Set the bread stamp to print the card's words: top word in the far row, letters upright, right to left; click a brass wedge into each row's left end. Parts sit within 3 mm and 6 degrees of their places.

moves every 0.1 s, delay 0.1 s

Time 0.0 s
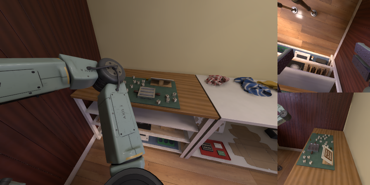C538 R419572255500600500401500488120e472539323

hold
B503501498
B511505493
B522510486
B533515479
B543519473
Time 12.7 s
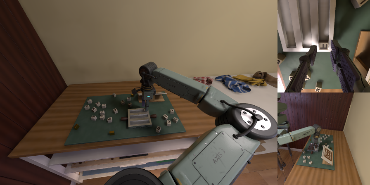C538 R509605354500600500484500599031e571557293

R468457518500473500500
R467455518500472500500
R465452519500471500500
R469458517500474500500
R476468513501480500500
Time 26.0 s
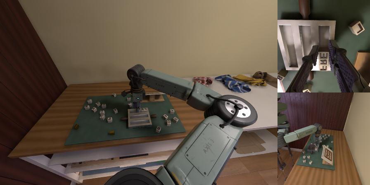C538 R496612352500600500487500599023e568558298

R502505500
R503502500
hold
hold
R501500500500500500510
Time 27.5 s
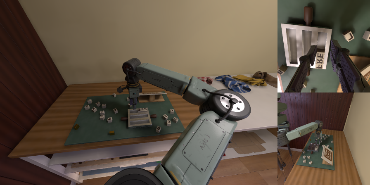C538 R486603353500600500470500595031e561555305

R445506508500474500500
R447512507500476500500
R460516505501482500500
R473518504501488500500
R488512502501494501500
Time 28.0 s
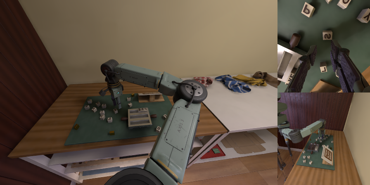C538 R463609356501600500438500578031e545558320

R497505500500498501500
R500500500
hold
R500501500
R500507500500499500500
R499513500500498500500
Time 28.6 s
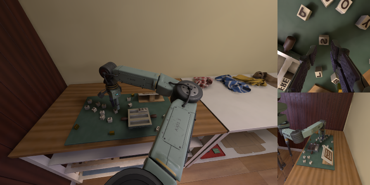C538 R462611357500600500436500577031e545560321

R499516500500498500500
R500514500
R500508500
R500503500
hold
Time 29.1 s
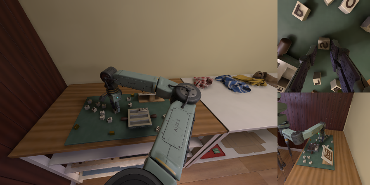C538 R462617357500600500434500576031e545562321

hold
R500500500500500500469
hold
hold
hold
hold
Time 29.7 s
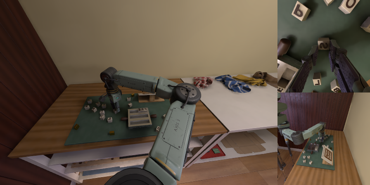C538 R462617357500600500434500576024e545562321

hold
hold
hold
R500492500
R500477501
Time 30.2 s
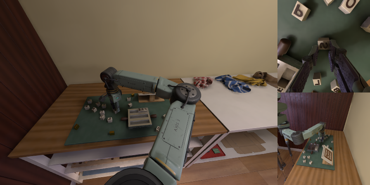C538 R462617356500600500434500576023e545562321

R502470500500507500500
R506476499500520500500
R510484498500533500500
R512489498500541500500
R512492497500545500500
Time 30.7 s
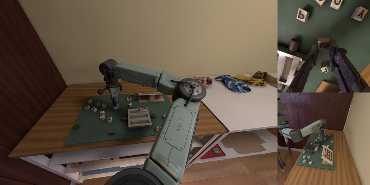C538 R465605356500600500463500593023e546553317

R512494497500547500500
R512495497499546500500e508488489
R512495498499546500500e509499493
R513496498500547500500e510499492
R513498498500546500500e509493489
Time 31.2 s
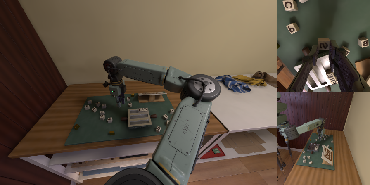C538 R471603355500600500545500590023e551549312

R512498497500546500500e509499492
R512498497500547500500e509500492
R513498498500546500500e509498491
R513498498500547500500e509502492
R512499498500547500500e508499491
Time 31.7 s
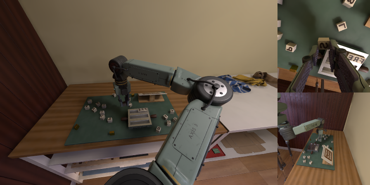C538 R478602354500600500596500527023e556548307

R512500498500546500500e508500492
R513500497500546500500e508502493
R512501497500546500500e508498491
R513502498499547500500e508501492
R512502498499546500500e509503492
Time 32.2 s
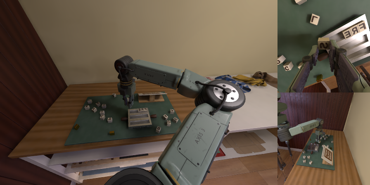C538 R484602352500600500584500446023e560548303

R513504497500547500500e508499490
R512506497500546500500e508504492
R511507498500540500500e508507494
R508509499500530500500e505503495
R505508499500519499500e503499496
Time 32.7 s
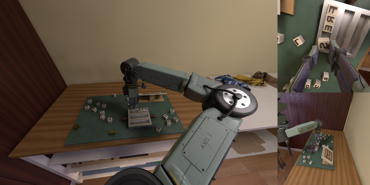C538 R490604351500600500523500403023e564550299

R502504499500508500500e501499498
R500501500500502500500
hold
hold
R500506500
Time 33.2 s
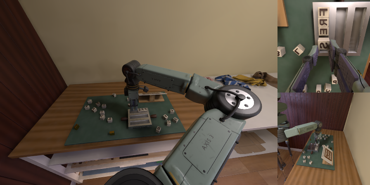C538 R491606351500600500511500401023e564550298

R500512500
R500515501
R500513501
R500510500
R501508500
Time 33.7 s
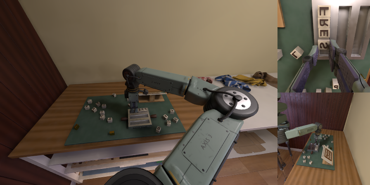C538 R491611351500600500511500401023e565552299

R502505500
R503501500
R502500500
hold
hold
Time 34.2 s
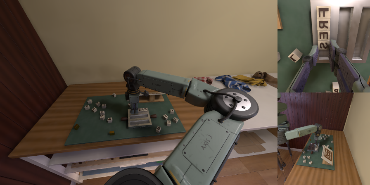C538 R492614351500600500511500401023e566553299

R501500501500500500510
R501500501500500500508
R500500500
hold
R500493500
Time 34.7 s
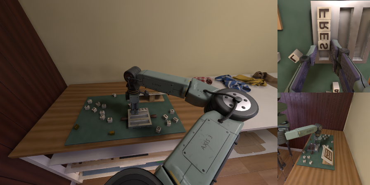C538 R492614351500600500511500401031e566553299

R500482500
R493477502500493500500
R480480506500481500500
R466485511500469500500e477504529
R458491513500461500500
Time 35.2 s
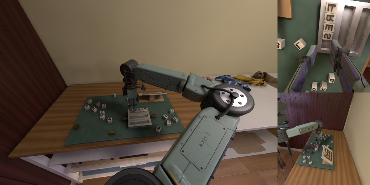C538 R485604354500600500535500406031e560551304

R454495514500456500500
R453498514500454500500
R454499514500455500500
R453500514501454500500
R454502514501456500500
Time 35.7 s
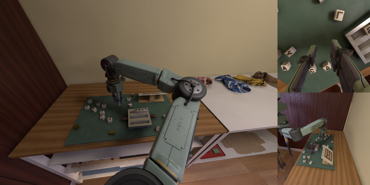C538 R463603360500600499589500454031e545554319

R454503514500456500500
R453504515500455501500
R454506514501455501500
R454507515501455501500
R455509515501455500500
